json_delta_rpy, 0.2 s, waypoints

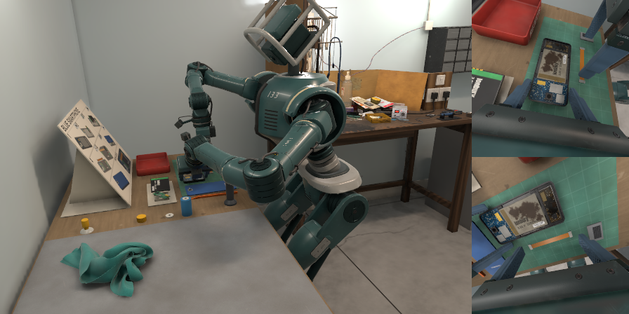R 329 -91 43, -5 5 -100, -13 -99 -4, 107. L 389 6 18, 1 -71 -70, -100 -2 0, 73. Base. Camera 499 1144 480, -21 -92 -33, -97 24 -4

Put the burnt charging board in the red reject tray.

{"right": {"position": {"x": 9.3, "y": -8.2, "z": 3.9}, "rotation": {"roll": 3.7, "pitch": 4.3, "yaw": -12.4}, "grip": 0.61}, "left": {"position": {"x": -0.2, "y": 0.3, "z": -3.4}, "rotation": {"roll": 0.4, "pitch": -0.2, "yaw": -0.1}, "grip": 0.58}, "base": {"forward": 0.0, "left": 0.1, "turn_left": 0.0}}
